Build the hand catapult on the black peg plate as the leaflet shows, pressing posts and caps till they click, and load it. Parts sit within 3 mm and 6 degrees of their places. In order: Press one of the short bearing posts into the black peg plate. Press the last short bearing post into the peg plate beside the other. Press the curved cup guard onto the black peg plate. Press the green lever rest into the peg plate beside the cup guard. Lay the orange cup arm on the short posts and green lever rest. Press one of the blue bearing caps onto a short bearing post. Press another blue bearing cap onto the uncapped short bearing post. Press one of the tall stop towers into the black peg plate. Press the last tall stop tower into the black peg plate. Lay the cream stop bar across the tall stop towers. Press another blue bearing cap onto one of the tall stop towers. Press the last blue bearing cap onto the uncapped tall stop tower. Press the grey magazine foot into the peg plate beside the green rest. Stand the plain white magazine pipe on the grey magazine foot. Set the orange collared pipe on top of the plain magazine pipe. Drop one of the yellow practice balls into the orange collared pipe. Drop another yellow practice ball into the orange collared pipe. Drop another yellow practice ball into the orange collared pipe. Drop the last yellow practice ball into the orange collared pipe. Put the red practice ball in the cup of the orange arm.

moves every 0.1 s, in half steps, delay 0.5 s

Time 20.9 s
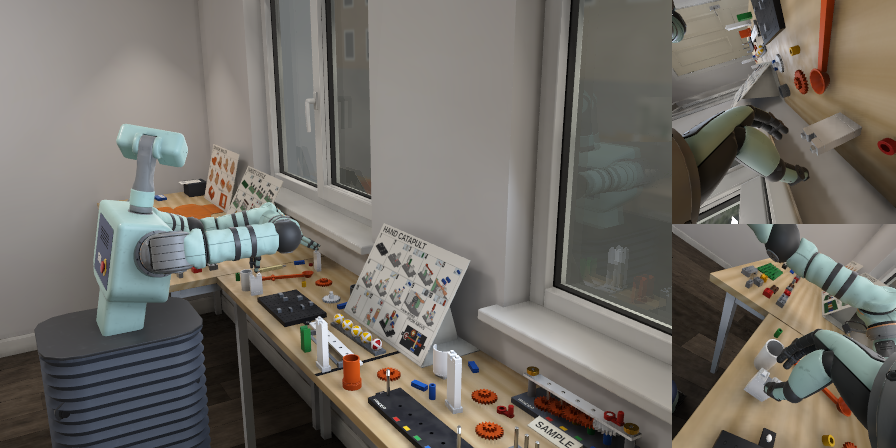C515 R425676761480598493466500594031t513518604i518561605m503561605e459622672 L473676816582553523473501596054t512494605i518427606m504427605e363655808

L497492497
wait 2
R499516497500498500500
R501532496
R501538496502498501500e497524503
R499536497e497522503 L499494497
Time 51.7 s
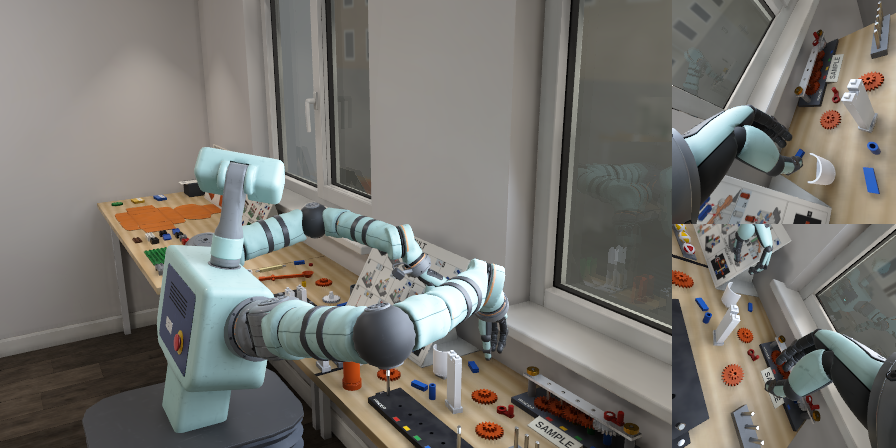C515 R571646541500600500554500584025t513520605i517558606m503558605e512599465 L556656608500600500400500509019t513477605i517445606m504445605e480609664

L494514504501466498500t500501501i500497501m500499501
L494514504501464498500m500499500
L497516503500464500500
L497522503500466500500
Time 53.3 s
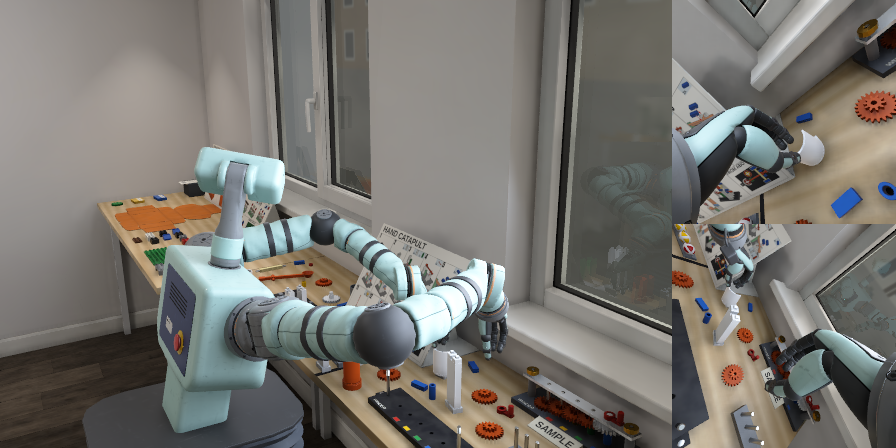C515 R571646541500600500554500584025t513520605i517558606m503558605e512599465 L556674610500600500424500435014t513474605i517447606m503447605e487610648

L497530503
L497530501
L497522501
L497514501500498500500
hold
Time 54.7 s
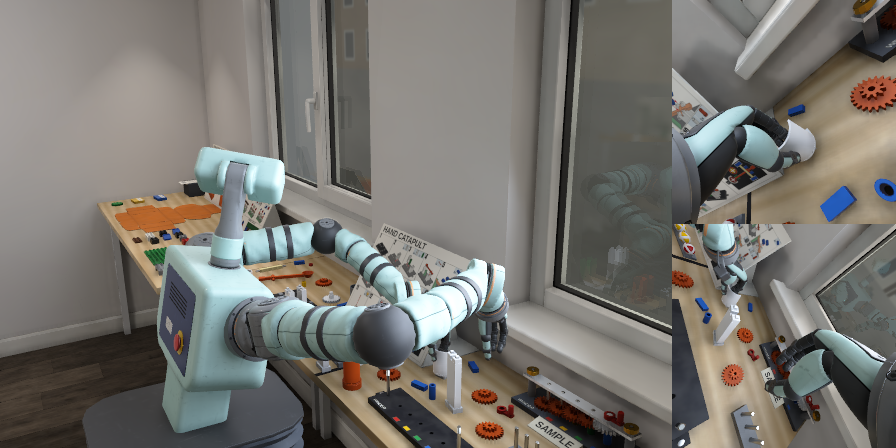C515 R571646541500600500554500584025t513520605i517558606m503558605e512599465 L556683610500600500424500435008t513471605i517451606m503449606e488616647

Lt501489496i500508497m500501498
Lt501483493i499511495m501502497
hold
Lm500505498
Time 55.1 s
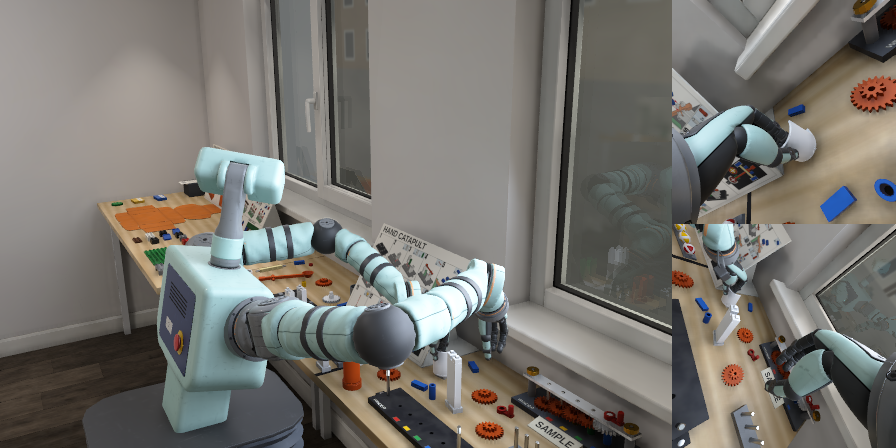C515 R571646541500600500554500584025t513520605i517558606m503558605e512599465 L556683610500600500424500435001t513469605i518455606m503454606e488616647

hold
hold
L496474501
L495448502500502500500
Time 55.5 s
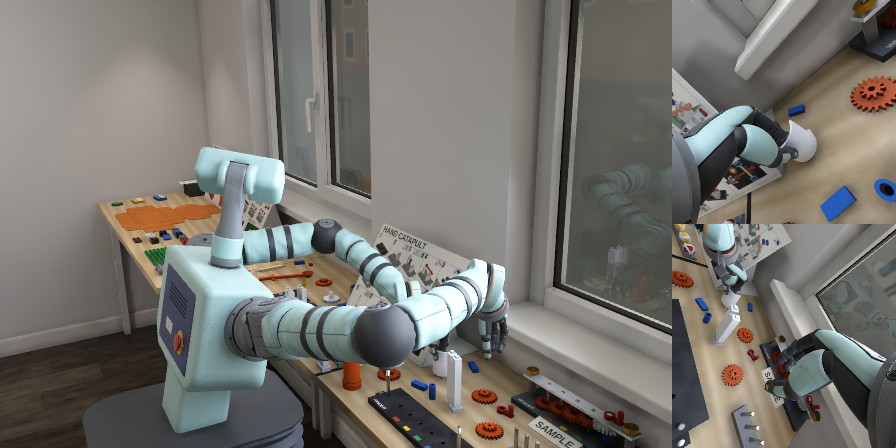C515 R571646541500600500554500584025t513520605i517558606m503558605e512599465 L556683610500600500424500435000t513467604i518456605m504454605e488616647

L491428507500510500500e490456518
L483420511500518500500
L478426516500524500500
L474438519499530502500
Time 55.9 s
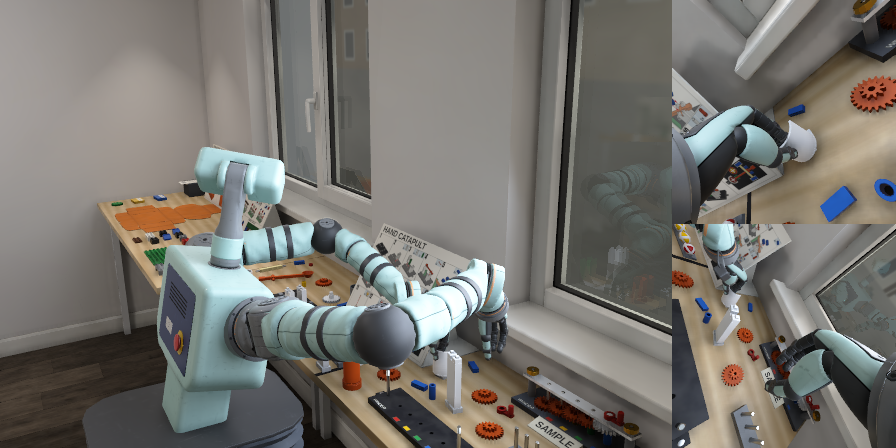C515 R572646541500600500554500584025t513520605i517558606m503558605e512599465 L556681610500600500424500435000t513467604i517456605m503454605e488614647

L473454522499532502500
L473464522500532500500
L474474521500532500500
L474484519499530502500
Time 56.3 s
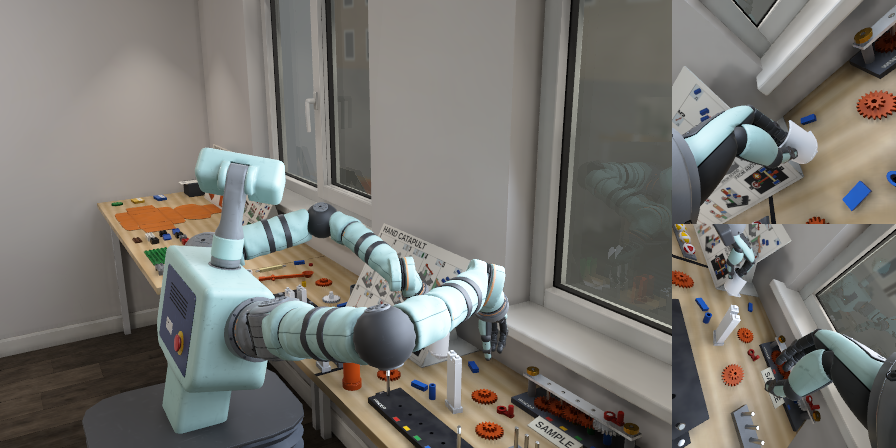C515 R571646541500600500554500584025t513520605i517558606m503558605e512599465 L553666613501600500417501445000t513467604i517456605m503454605e484604655

L479498518499526502500
L482510515500520500500
L489508509500510500500
L495500502
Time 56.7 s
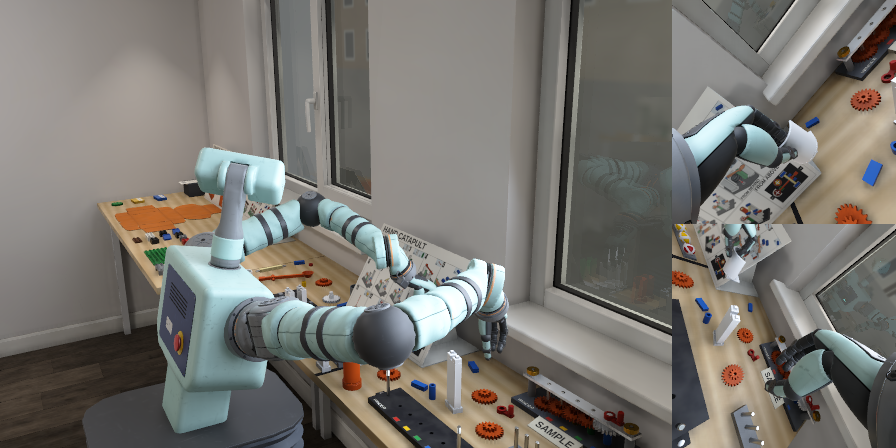C515 R571646541500600500554500584025t513520605i517558606m503558605e512599465 L547658617500600500406501467000t513467604i517456605m503454605e477602667

hold
hold
hold
hold
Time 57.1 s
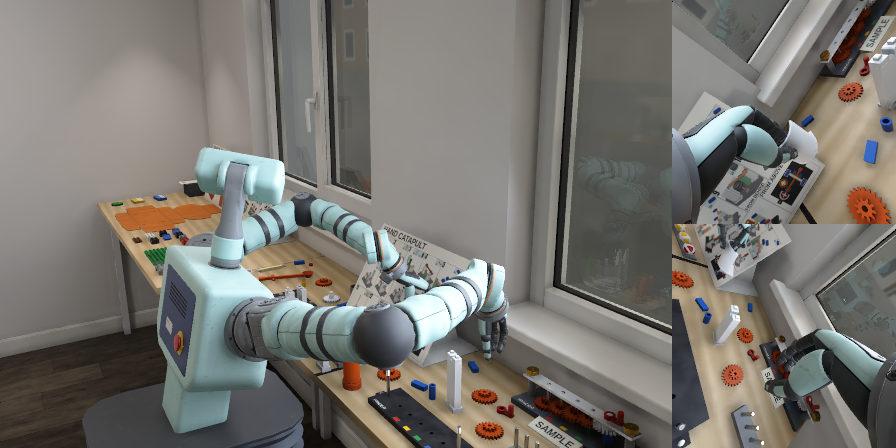C515 R571646541500600500554500584025t513520605i517558606m503558605e512599465 L544659620500600500402500482000t513467604i517456605m503454605e473605673

B500501500
B499507500
B498515500
B497523500
B497531500
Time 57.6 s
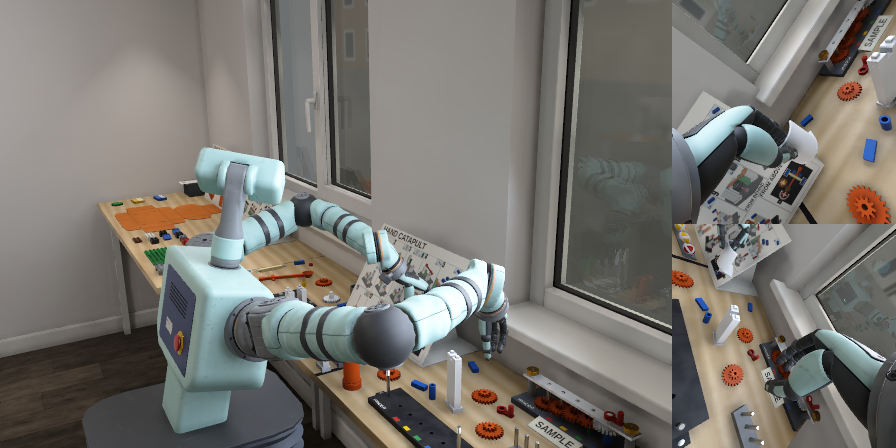C515 R571646541500600500554500584025t513520605i517558606m503558605e512599465 L544659620500600500402500481000t513467604i517456605m503454605e473604673

B496539500
B494545500
B494550500
B494556501
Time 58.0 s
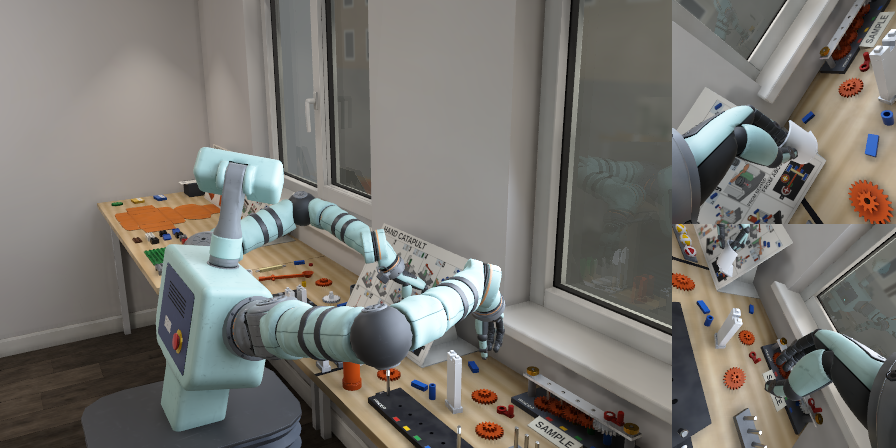C515 R568646546500600500554500584025t513520605i517558606m503558605e509599471 L541659625500600501402500481000t513467604i517456605m503454605e469604678

B493560501
B492563500
B492566500
B492568500
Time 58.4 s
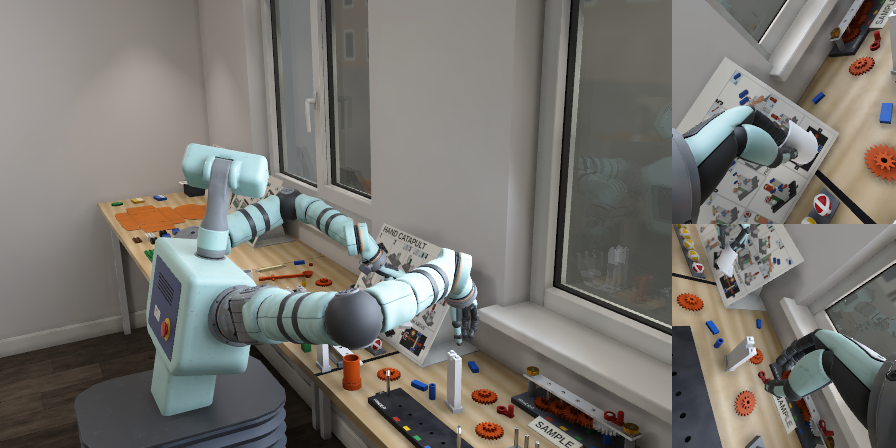C515 R557646563500600500554500584025t513520605i517558606m503558605e498599487 L530659641500600500402500481000t513467604i517456605m503454605e458604695

B492568500
B492568501
B492566501
B492564500
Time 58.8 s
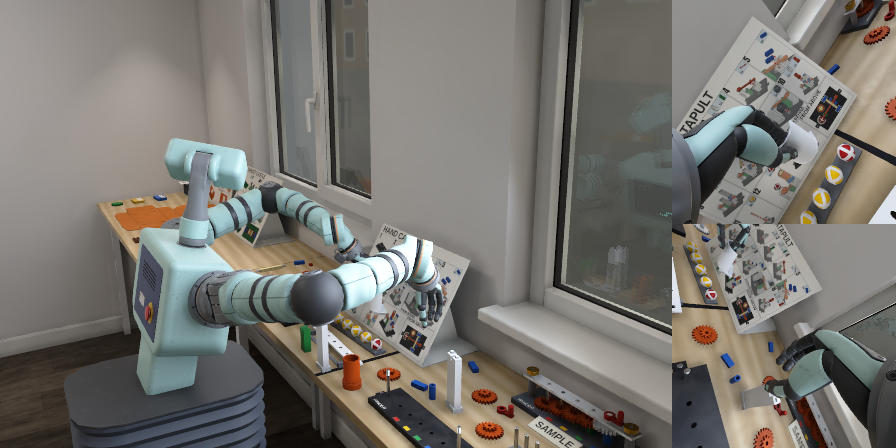C515 R541646587500600500554500584025t513520605i517558606m503558605e482599511 L514659665500600500402500481000t513467604i517456605m503454605e443604718

B493561500
B494557500
B494551501
B494545501
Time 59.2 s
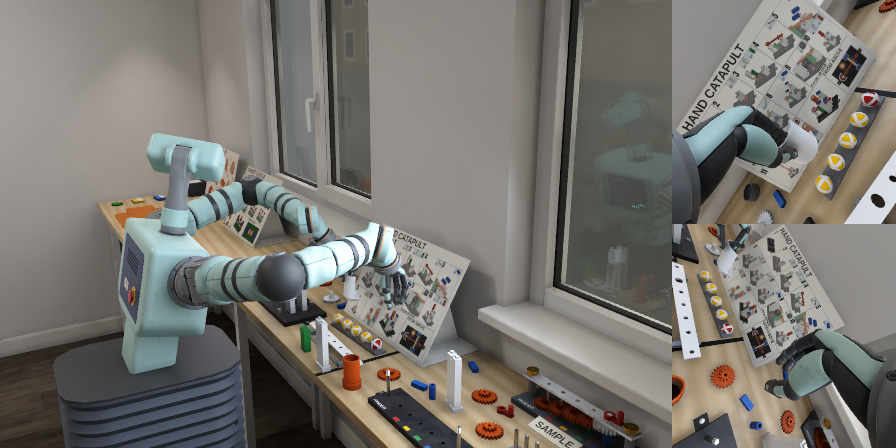C515 R524645613500600500554500584025t513520605i517558606m503558605e465599536 L497659691500600500402500481000t513467604i517456605m503454605e426604743

B495539500
B496532500
B497525500
B498517500
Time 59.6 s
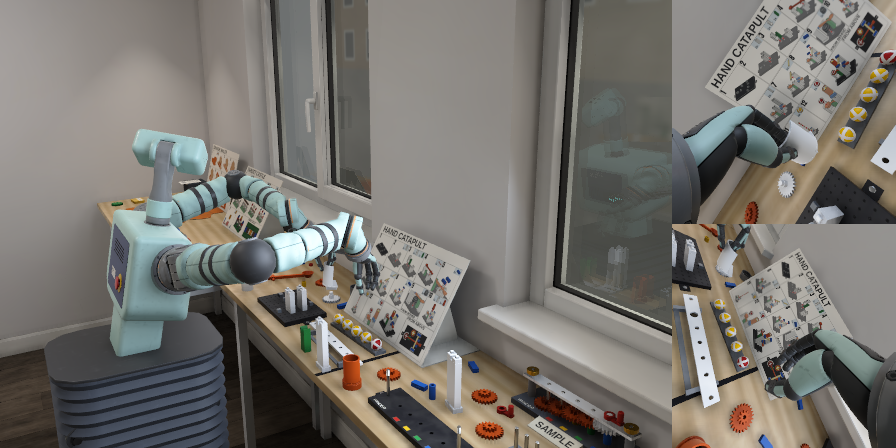C515 R510645634500600499554500584025t513520605i517558606m503558605e451599558 L482659713500600500402500481000t513467604i517456605m503454605e411604765

B499509500
hold
hold
hold
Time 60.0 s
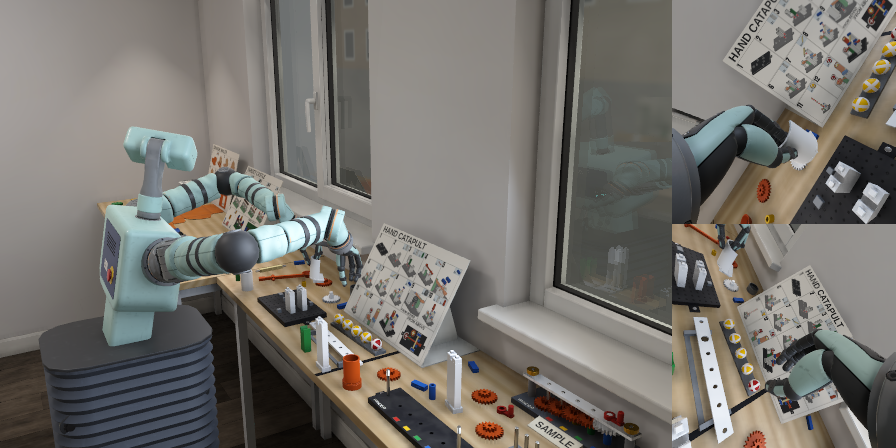C515 R501645647500600499554500584025t513520605i517558606m503558605e443599570 L473659725500600500402500481000t513467604i517456605m503454605e403604777

hold
hold
L491478507500506500500
L486462510500514500500
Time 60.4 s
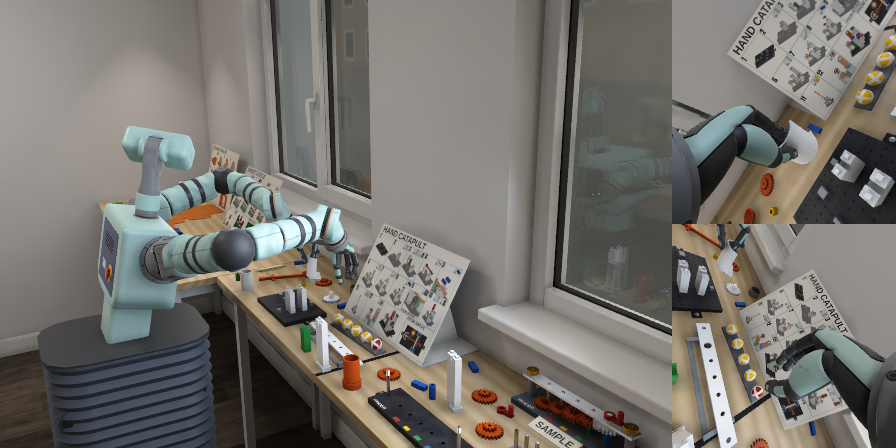C515 R500646648500600500554500584025t513520605i517558606m503558605e441599572 L473659727500600500402500481000t513467604i517456605m503454605e401604779

L478470516500524500500
L469486521500534500500
L467494527498538499500
L467500527498538499500
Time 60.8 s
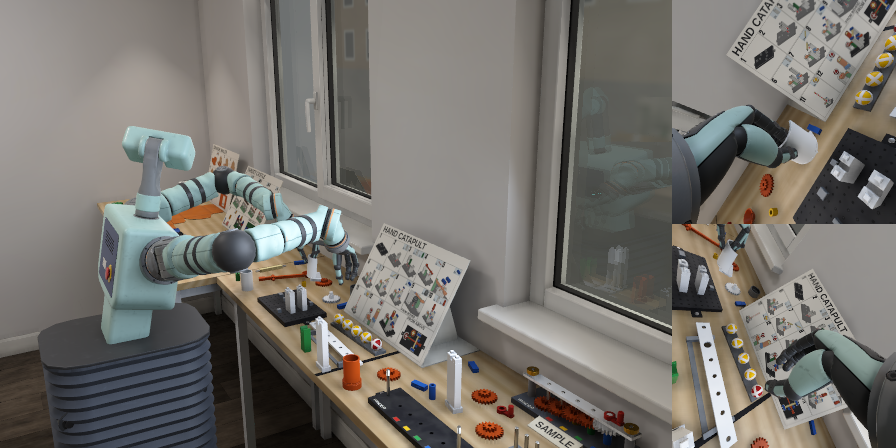C515 R500646648500600500554500584025t513520605i517558606m503558605e442599572 L472658727500600501401500483000t513467604i517456605m503454605e400604780

L467504527500536500500
L468506525500536500500
L469506523498538499500
L468508525497538501500
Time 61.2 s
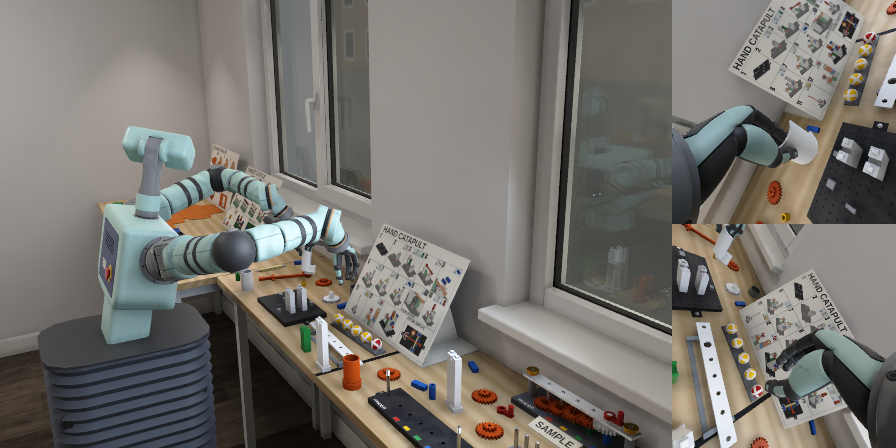C515 R500646648500600500554500584025t513520605i517558606m503558605e442599572 L467654731500600500400500507000t513467604i517456605m503454605e393605788

L467510527499536502500
L468512525500536500500
L468514525500538500500
L468518525500538500500
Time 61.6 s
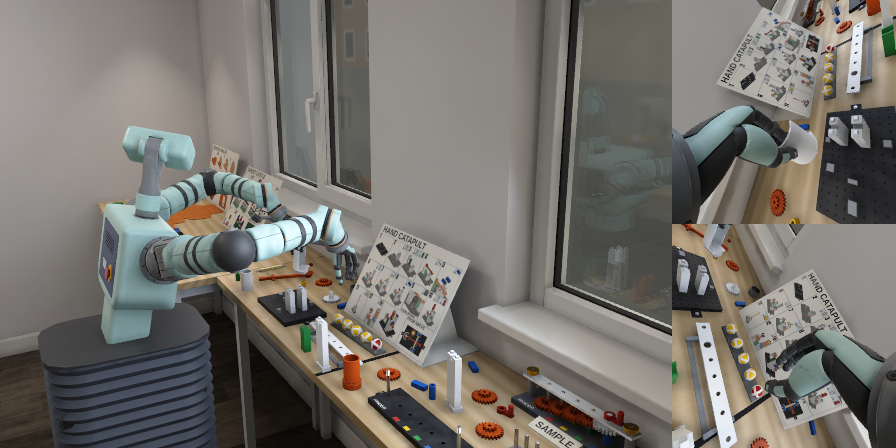C515 R500646648500600500554500584025t513520605i517558606m503558605e441599572 L460655737501600500406501535000t513467604i517456605m503454605e384610796

L469522523500536500500
L468526525499536502500
L468536525499536502500t502486495m501506497
L472544520500532500500
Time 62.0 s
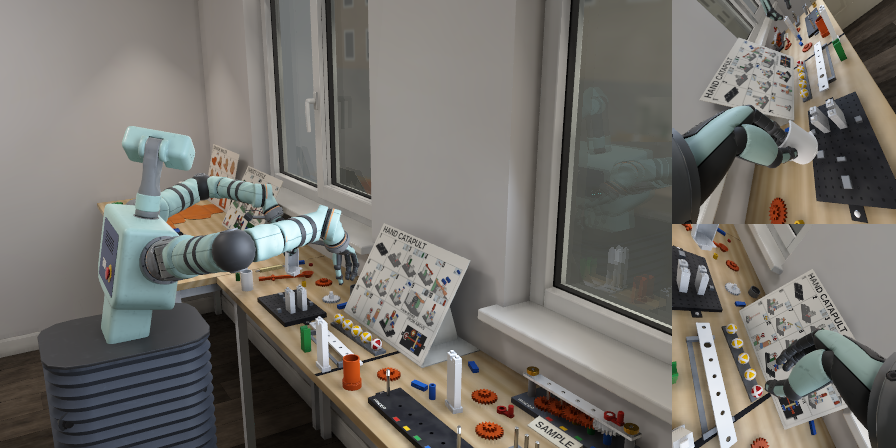C515 R500646648500600500554500584025t513520605i517558606m503558605e441599572 L453659742501600499420501560000t513467604i517456605m503454605e376615801

L483544513500522500500
L492538506500510500500
L495526502
L497514501
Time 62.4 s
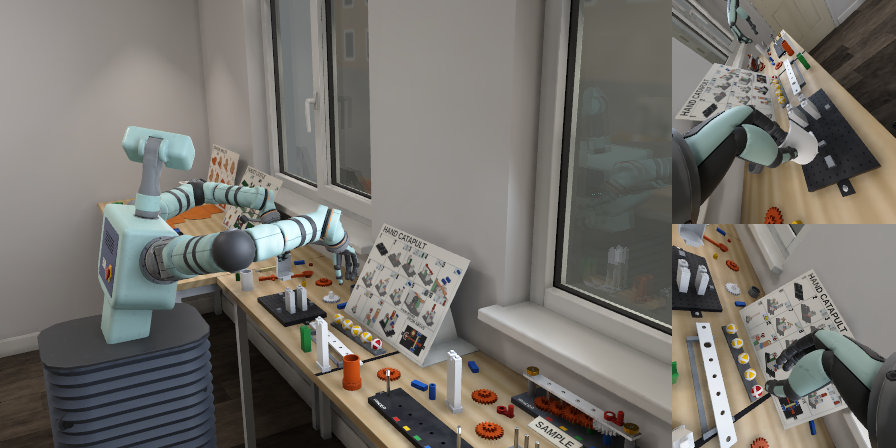C515 R500646648500600500554500584025t513520605i517558606m503558605e441599572 L446665748500600498440501580000t513467604i517456605m503454605e370622804

L498506499
hold
hold
hold
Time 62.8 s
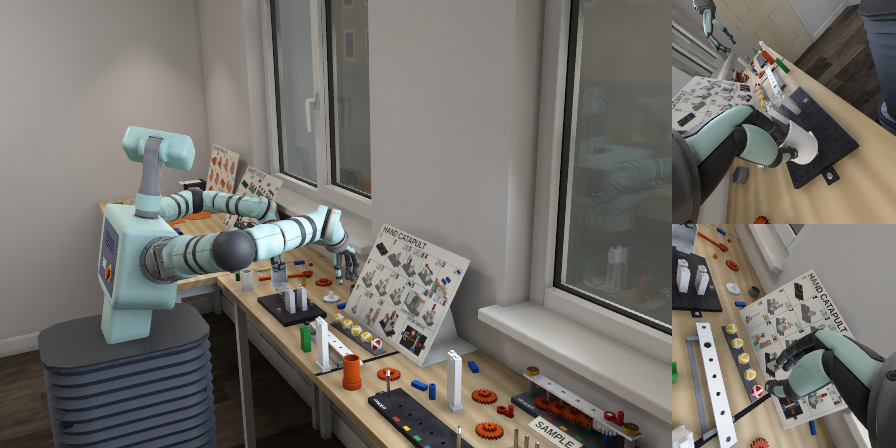C515 R500646648500600500554500584025t513520605i517558606m503558605e442599572 L444674750500600498448502586000t513467604i517456605m503454605e369627804

L497500501496502499500
L497502503491504495500
L497502503489504494500
L497504503491502497500
L495504502
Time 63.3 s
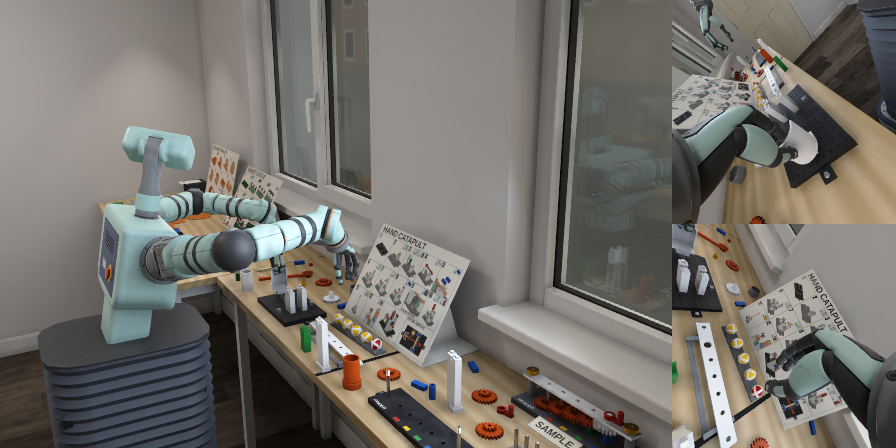C515 R500646648500600500554500584025t513520605i517558606m503558605e442599572 L444675749500600498448501585000t513467604i517456605m503454605e369628804

L496502501
L499500497
hold
L500498500
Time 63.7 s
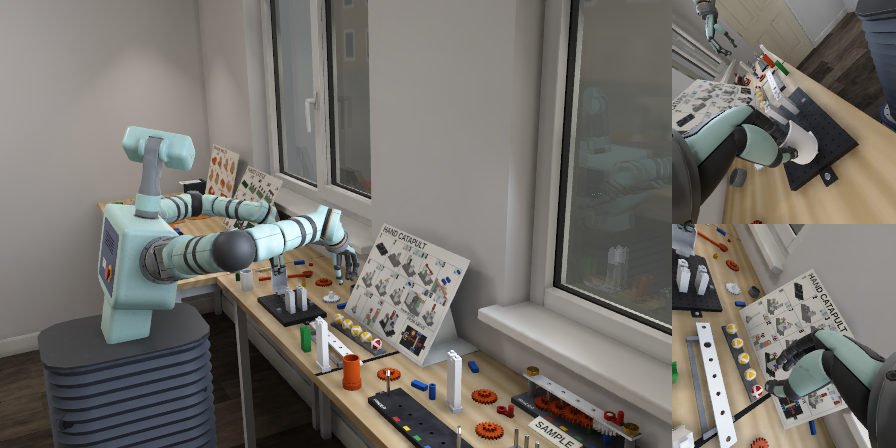C515 R500646648500600500554500584025t513520605i517558606m503558605e442599572 L444676750503600492450508586000t513467604i517456605m503454605e367631805

L499498502
L497502501
L496504499
L496502499
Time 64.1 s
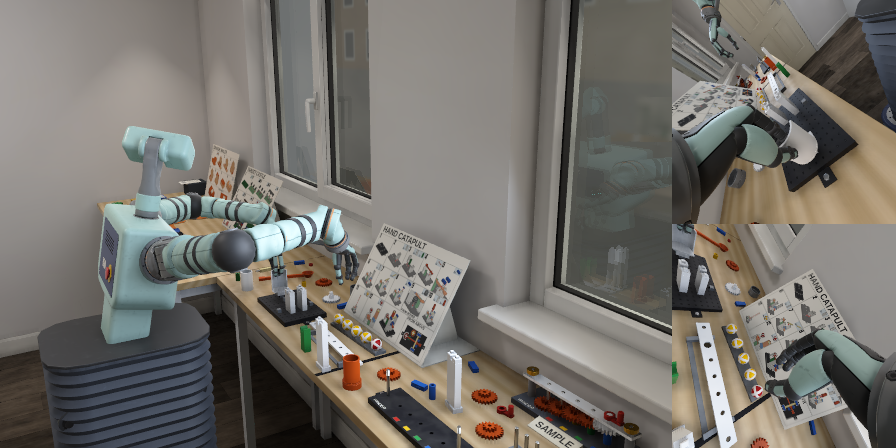C515 R500646648500600500554500584025t513520605i517558606m503558605e442599572 L444677750503600491450509586000t513467604i517456605m504454605e367632805

hold
hold
L498502499t502482493i499512495
L498506499t504473487i499519491m500509495
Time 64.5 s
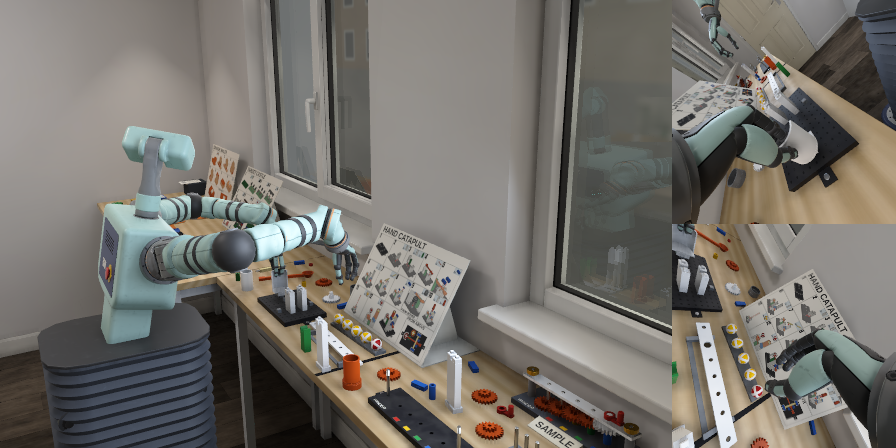C515 R500646648500600500554500584025t513520605i517558606m503558605e442599572 L444678750503600491450509586000t513467604i517456605m504454605e367632805

L498508499t504471484i499521489m501510494
L499510497t504471484i500522488m501511494
L501514496i499521489m501510495
L502518494
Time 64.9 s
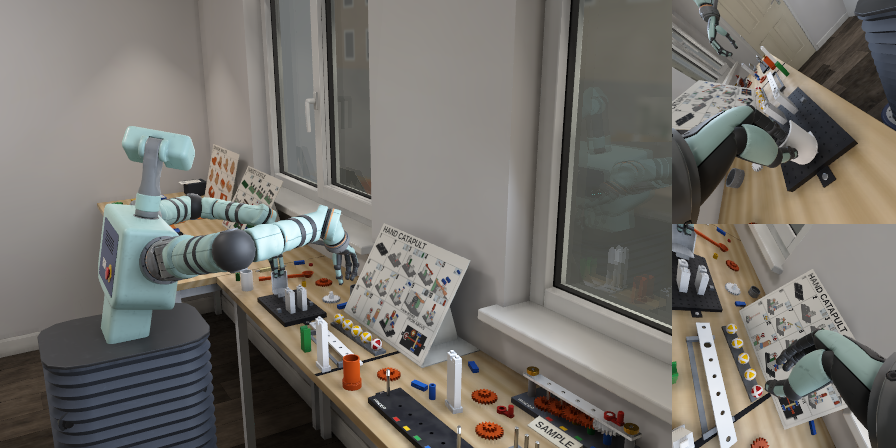C515 R500646648500600500554500584025t513520605i517558606m503558605e442599572 L444679750503600491450509586000t513467604i517456605m504454605e367633805

L503518497500502500500
Lt504469483m500508496
L499516496500500500500
L498514495
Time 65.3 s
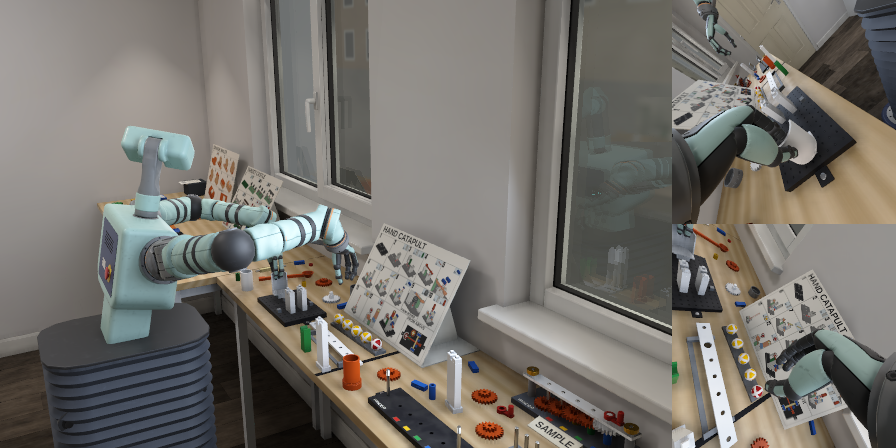C515 R500645648500600500554500584025t513520605i517558606m503558605e442599572 L444680750503600491450509586000t514467604i517457605m504456604e367634804

L497504501
L497496503
L497494503
hold
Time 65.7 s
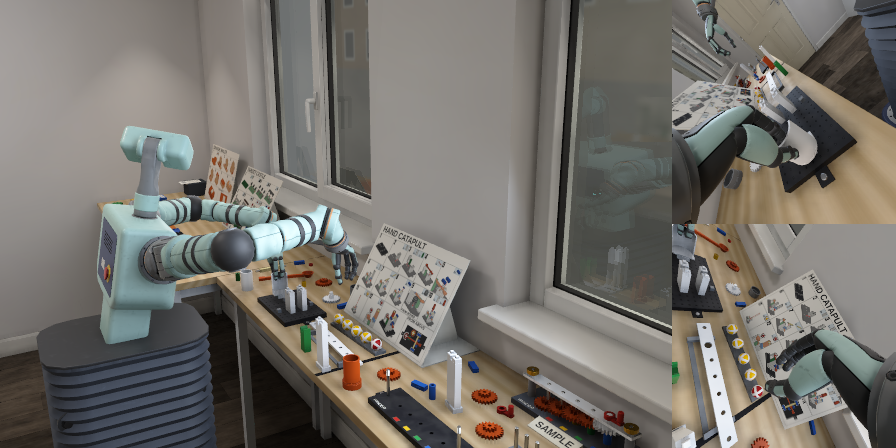C515 R500645648500600500554500584025t513520605i517558606m503558605e442599572 L444681749504600491451510586000t514468605i517459605m503457603e367634804

hold
hold
R490482503500492500500t500498500i500502500m500502501 Lt502476489i499516492m502507496
R482472504500484500500t500493500i500508500m500508501 L497494501t501492497i500506498m501502499
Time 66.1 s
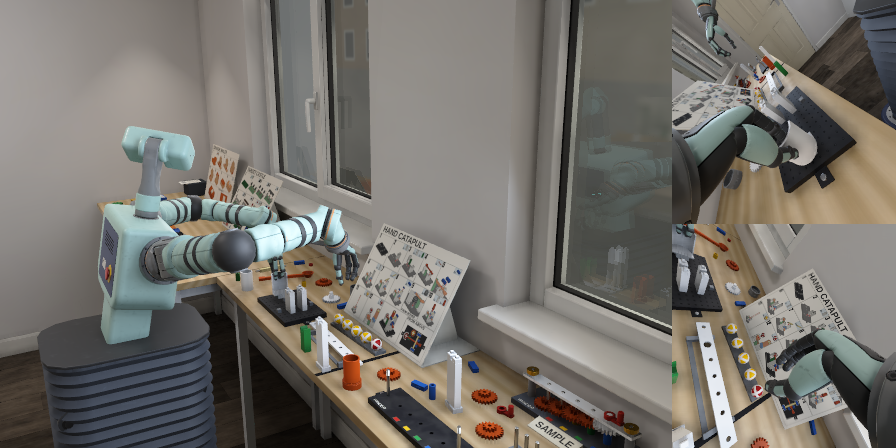C515 R500646648500600500554500584025t513520605i517558606m503558605e442599572 L444680749503600491451510587000t513467604i517458605m502456604e367634804

R475480506500478500500m500507500 Lt500501500i500499500m500499500
R468496506500470500500t500494500 Lt500501500
R464506507500466500500 L497496501t500502500i500499500m499498500
R464508507500466500500 L497492501t500502500i500498500m499498500
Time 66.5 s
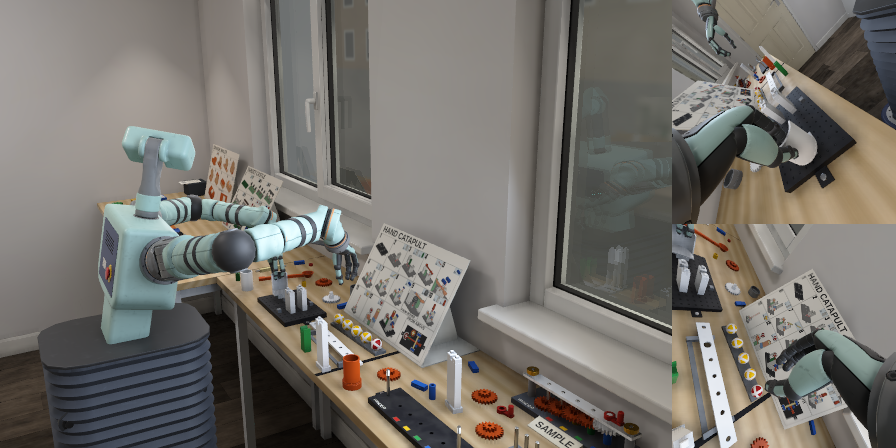C515 R500644648500600500552500585025t513520605i517558606m503558605e441599572 L444680750503600491451510587000t513467604i517457605m502456604e367634805

R466512507500466500500 L497464501t500506499i500493499m499494499
R465516509500466500500 L498440506500502500500t500505500i500491499m500493500e503464503
R466518507500466500500 L500450530502508501500m501493500
R466522507499468502500 L503472558504514501500t499502500i500496500m502497501
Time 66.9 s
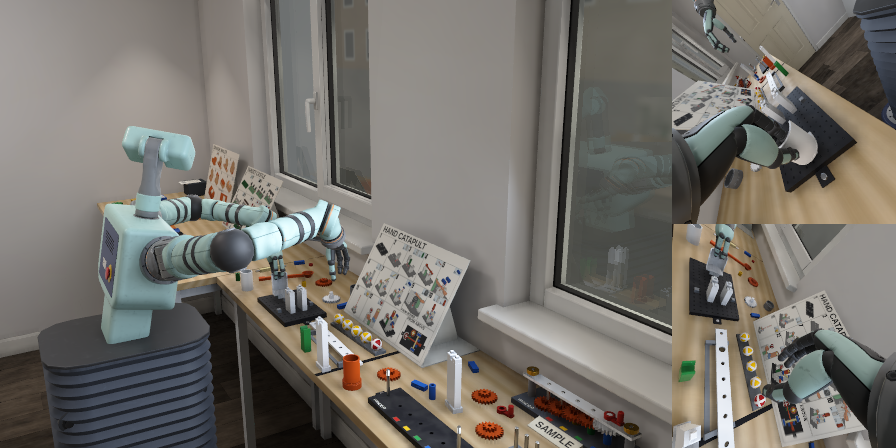C515 R493643650500600500532500595039t513514605i517566606m503565605e440599571 L444680750504600491451510587002t513469605i517455606m502454605e367634805

R466526507499468502500 L505492582504518501500m502500500
R468528508500466500500 L506506597506522502500i500501500
R467532510500466500500 L507516602508524503500m500501500
R466540507500466500500 L507524602508522503500
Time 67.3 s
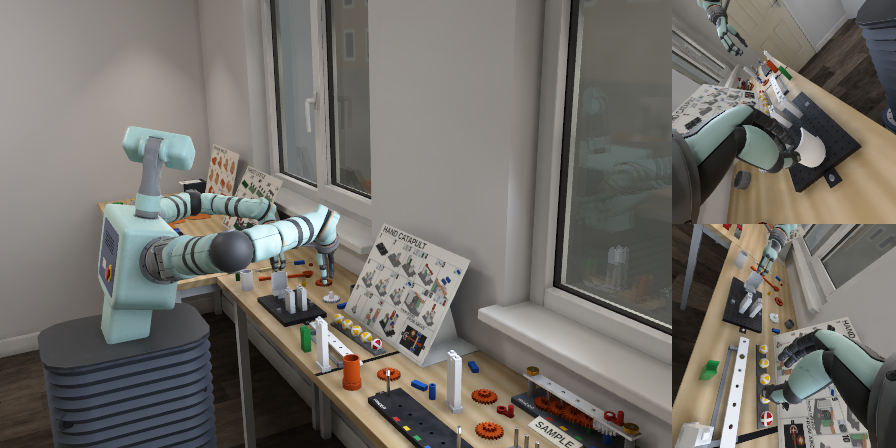C515 R486647651501600500506500600040t513513605i517566606m503565605e441600571 L444671753503600492453509588015t513474604i518447605m502447605e367628805

R465552505499468502500 L506534593508520501500
R466560505499468502500 L505540584506520500500
R475564506500476500500 L502546566506516500500
R484562503500486500500 L501552547506512500500
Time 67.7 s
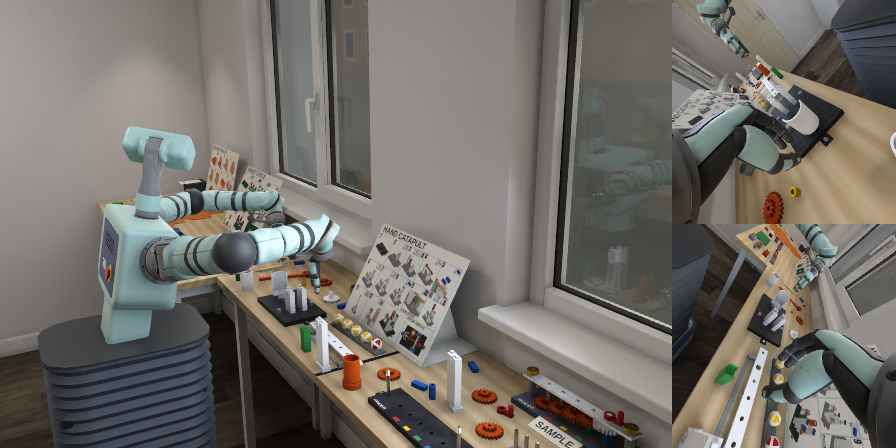C515 R479654653501600500481500598040t513513605i517566606m503565605e443601573 L446672773501600495468505595016t513475604i518447605m504446605e368629805

R491550501500492500500e520508515 L499550527
R496536501 L499540510e518530485
R496516499 L497522501
hold
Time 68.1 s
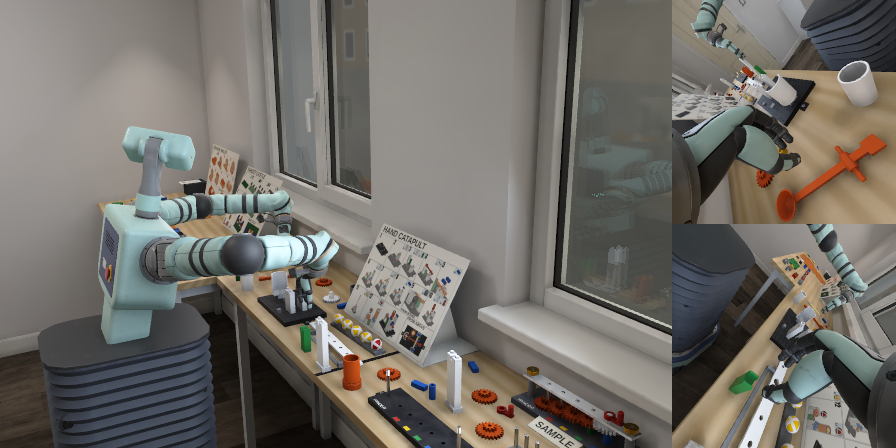C515 R473668654500600500459500591040t513513605i517566606m503565605e447604575 L447681792500600498482502598015t513475604i518447605m503447605e375633801

hold
hold
hold
hold
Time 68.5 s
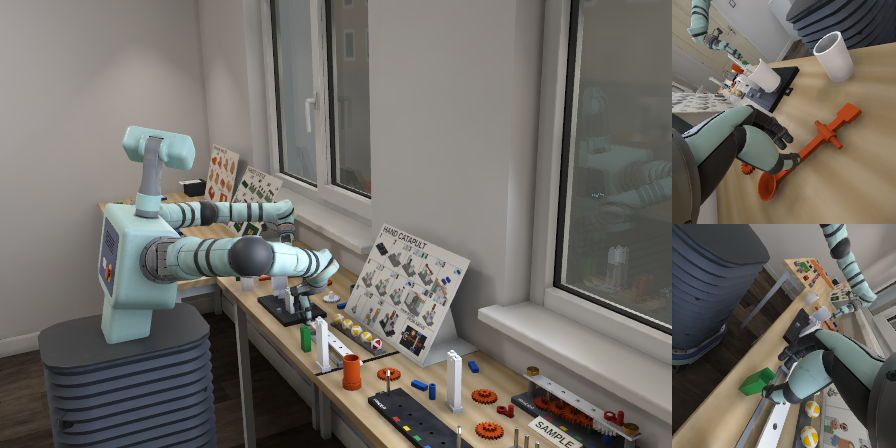C515 R472677655500600500456500590040t513513605i517566606m503565605e450605577 L448690796500600499484501599015t513475604i518447605m503447605e378638799

R501512498
R503524499
R501528498
R499528497
R498522499
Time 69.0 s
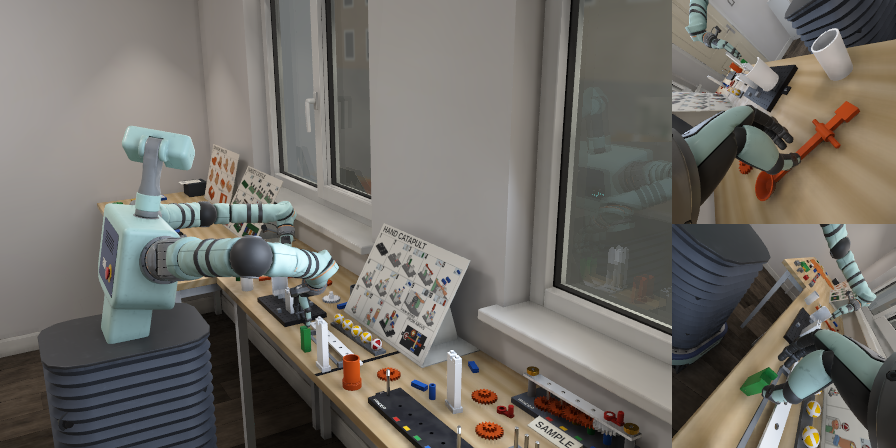C515 R471677655500600500456500590040t513513605i517566606m503565605e450605577 L448690796500600500484500599015t513475604i518447605m503447605e378638799

R498514499
R498504499
hold
hold
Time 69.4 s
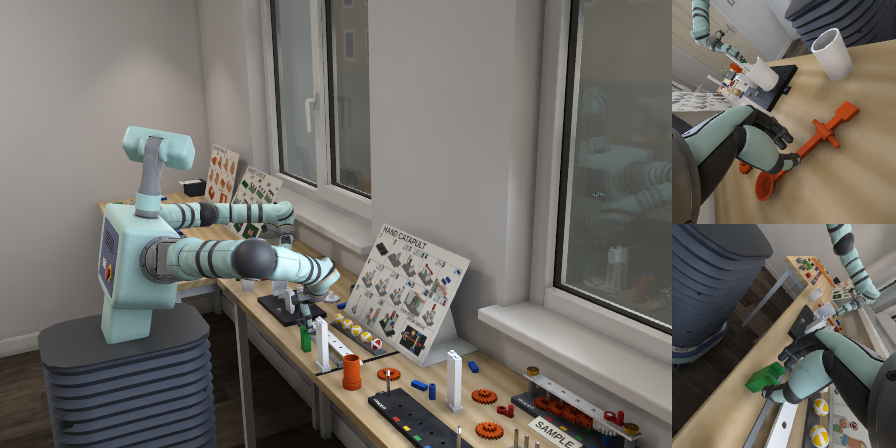C515 R472683654500600500456500590040t513513605i517566606m503565605e451607578 L448690796500600500484500599015t513475604i518447605m503447605e378638799

Rt501508500i501496500m500497501 L498498499
Rt500510500i502493499m500493498
Rt501512499i502493499m500493498
Rt501512498i501493499m500493498
Rt501512498i500493499m500493498
Rt501511498i499493499m500493498
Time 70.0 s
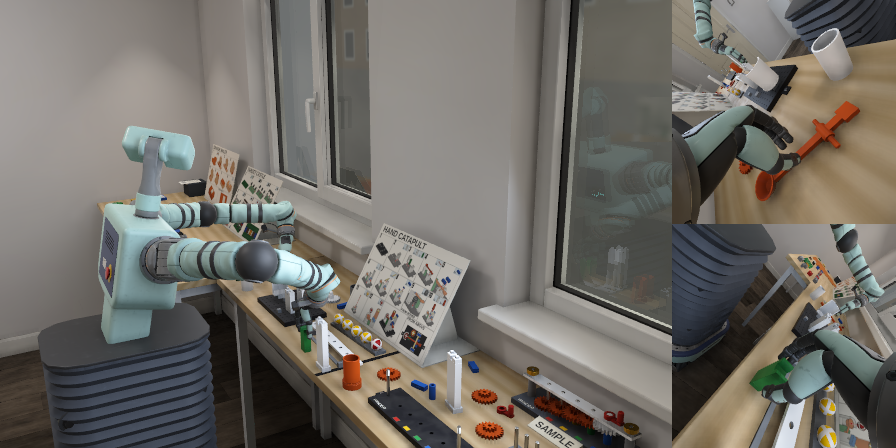C515 R472685654500600500456500590040t513513605i517566606m503565605e452608579 L448690796500600500484500599015t513475604i518447605m503447605e378638799

Rt500511497i499493498
Rt499512497
Rt498512497
hold
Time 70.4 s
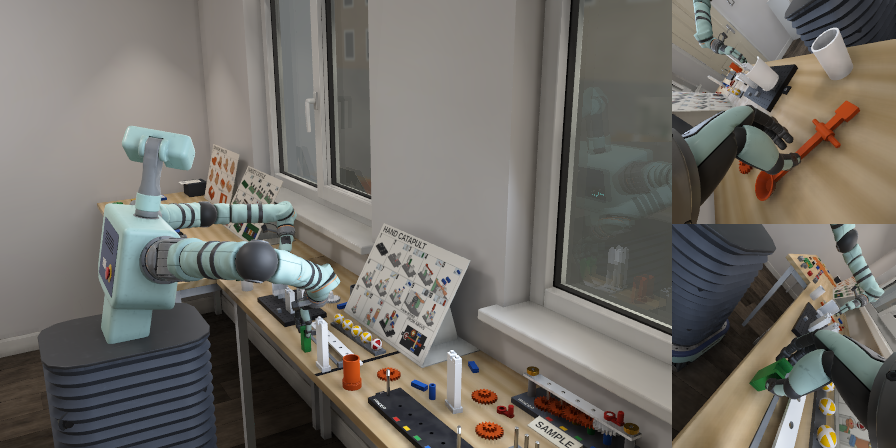C515 R472685654500600500456500590023t514524604i520559605m503559604e452608579 L448690796500600500484500599015t513475604i518447605m503447605e378638799

hold
R497468503502502501500 Lt500505500i500495500m500495500
R495436509502504501500
R491420526500514500500
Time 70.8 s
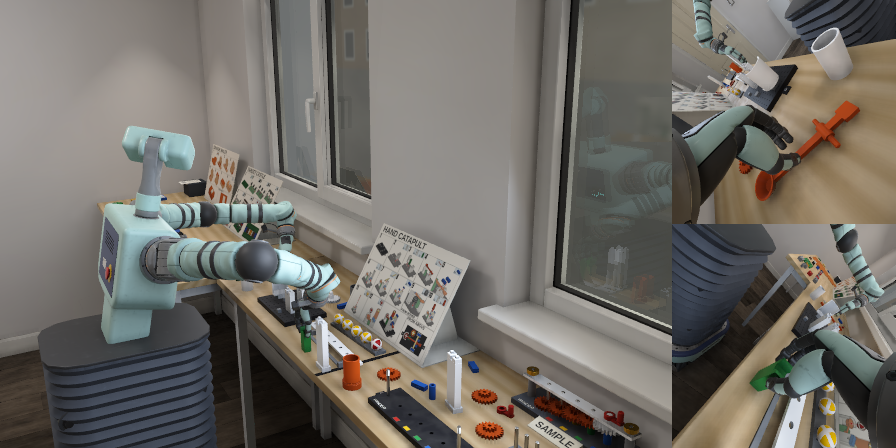C515 R472685654500600500456500590021t513524605i519558605m503557604e452608579 L448690796500600500484500599015t513475604i518447605m503447605e378638799

R486418546498526499500
R483430560500532500500
R483444568500534500500
R482458570500536500500
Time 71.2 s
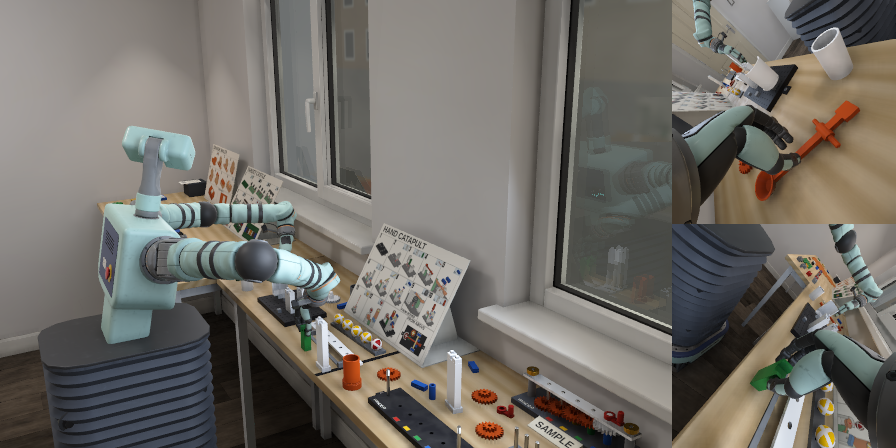C515 R472681655500600500457500590021t512523605i519557604m503557604e450606577 L448690796500600500484500599019t512477604i518445605m503445605e378638799

R480466569502536501500e526478541
R480472569502536501500
R481478567500536500500
R481484567500538500500
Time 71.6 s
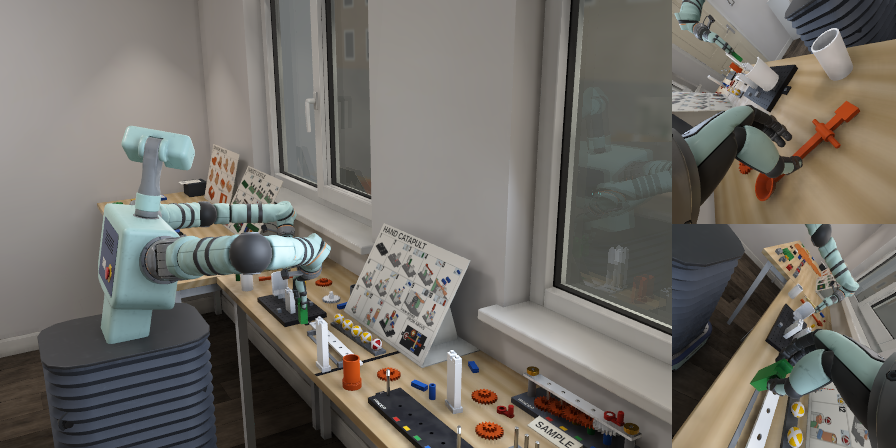C515 R469665666500600499476501597021t512523605i519557604m503557604e451602580 L448690796500600500484500599025t512480604i518442605m503442605e378638799

R480486569502538501500
R480490569502536501500
R481494567500536500500
R481496567501538498500
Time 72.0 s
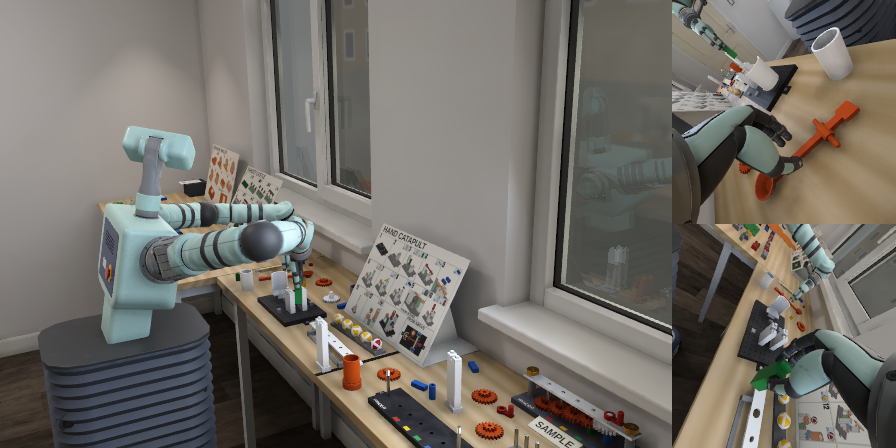C515 R466658682500600499503501600021t512523605i519557604m503557604e457597590 L448690796500600500484500599025t512480604i518442605m503442605e378638799

R482500570501538498500
R482504570500538500500
R481508567500538500500
R481514566500536500500
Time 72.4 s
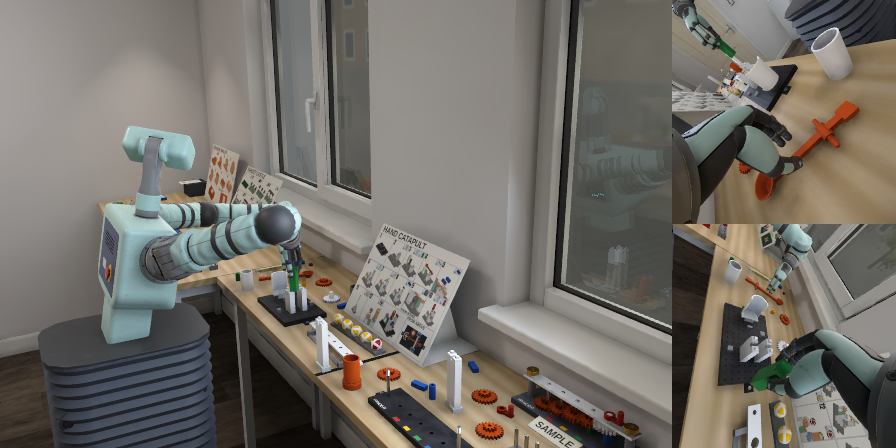C515 R461656697499600499531501595021t512523605i519557604m503557604e463592606 L448690796500600500484500599025t512480604i518442605m503442605e378638799

R483520566500536500500e485490609
R483528568501538498500e480500612
R482536564501536498500e478514607
R486546552500530500500e479524592
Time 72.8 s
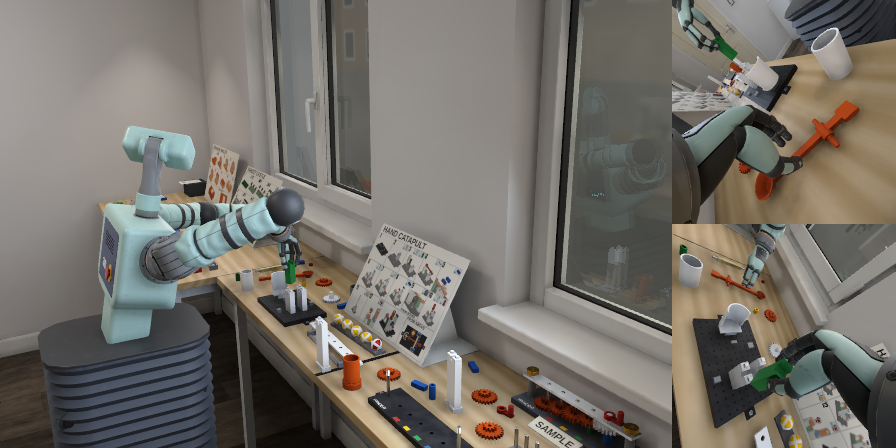C515 R458657713499600499557502582021t512523605i519557604m503557604e465588629 L448690796500600500484500599025t512480604i518442605m503442605e378638799

R489552538502522501500
R493550521502514501500
R498542506
R498528499501502498500
